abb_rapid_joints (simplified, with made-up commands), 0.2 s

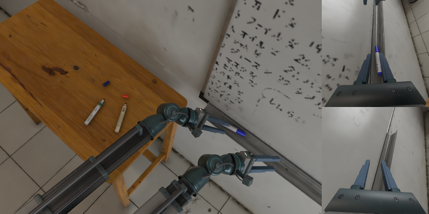R joints 53 22 4 -65 -38 -50, 314 -740 90, 3 -96 -27, -51 22 -83, 34. L joints -52 156 162 -124 50 -121, 472 -608 51, -10 -90 -43, -53 41 -74, 24. Torso joints 445. Camera 63 -290 1032, 46 -8 -89, -8 -100 5
T_ROB_R: MoveAbsJ [52.8,21.9,4.0,-64.6,-38.3,-50.4], v10, fine, tool0;
T_ROB_R: g_MoveTo 33.7;
T_ROB_L: MoveAbsJ [-51.6,156.1,161.8,-124.1,50.1,-121.4], v10, fine, tool0;
T_ROB_L: g_MoveTo 24.5;
Set_torso [445.5];

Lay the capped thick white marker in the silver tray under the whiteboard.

T_ROB_R: MoveAbsJ [52.9,21.9,4.0,-64.6,-38.3,-50.4], v10, fine, tool0;
T_ROB_L: MoveAbsJ [-52.4,131.3,137.1,-122.1,46.3,-127.5], v500, fine, tool0;
T_ROB_L: g_MoveTo 60.5;
